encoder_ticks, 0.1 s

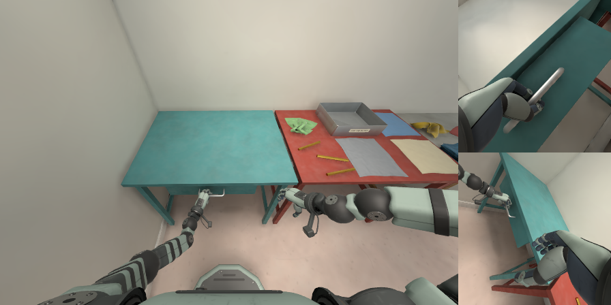R joints 148 61 6 143 17 23 -70, 363 -220 940, 1 0 -100, 85 53 1, 60, tips 13 3 105, 18 75 105, 3 76 106, -10 76 103. L joints 19 14 111 41 -45 -21 -126, 541 107 691, 72 -27 -64, -60 21 -77, 0, tips 12 -37 102, 18 -40 105, 4 -36 101, -10 -38 103. Torso joints 770. Base. Head 0 48. Camera 132 -1 1502, 67 0 -74, 0 -100 0
3730,2737,2115,3678,2245,2309,1250,60,13,3,105,18,75,105,3,76,106,-10,76,103,2269,2207,3313,2518,1536,1811,620,0,12,-37,102,18,-40,105,4,-36,101,-10,-38,103,770,0,0,2048,2048,2594

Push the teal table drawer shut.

3729,2738,2115,3677,2245,2309,1248,60,13,3,105,18,76,105,3,76,106,-10,76,103,2275,2210,3310,2521,1541,1820,620,0,18,-66,83,15,-18,92,4,-34,100,-10,-38,103,771,0,0,2048,2048,2594
